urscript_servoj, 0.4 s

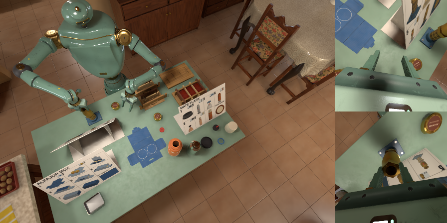R joints 105 25 -114 95 -106 83 -142, 476 -109 190, -1 0 -100, -8 100 0, 42. L joints 40 52 -42 120 -149 84 -11, 479 202 181, 43 -35 -83, -61 -79 1, 62. Torso joints 376. Base. Camera 1009 459 1303, -39 4 -92, 7 100 2
servoj([1.8346, 0.4305, -1.9899, 1.6595, -1.8432, 1.4486, -2.4738]) # right
rq_move(157) # right
servoj([0.6897, 0.9046, -0.7271, 2.0930, -2.5975, 1.4715, -0.1966]) # left
rq_move(112) # left
set_torso([0.376])
set_base([0.000, 0.000, 0.0000])

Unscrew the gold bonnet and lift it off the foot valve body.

servoj([1.8380, 0.4335, -1.9889, 1.6583, -1.8403, 1.4532, -2.4793]) # right
rq_move(125) # right
servoj([0.6888, 0.9043, -0.7278, 2.0937, -2.5990, 1.4713, -0.1956]) # left
set_base([0.000, 0.000, 0.0001])
